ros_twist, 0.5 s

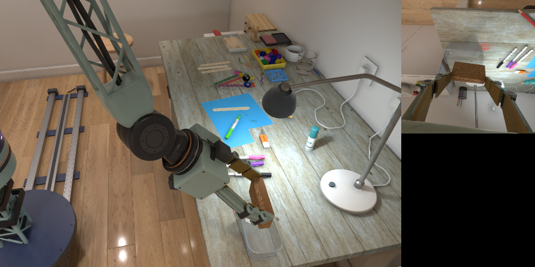R 877 -440 158, 70 0 -71, 7 100 7, 108. Camera 657 -858 766, 14 73 -67, 98 -19 0

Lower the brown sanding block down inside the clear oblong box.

twist: {linear: {x: 0.004, y: -0.027, z: -0.003}, angular: {x: -0.08, y: -0.01, z: 0.03}}
gripper: {position: 0.099}
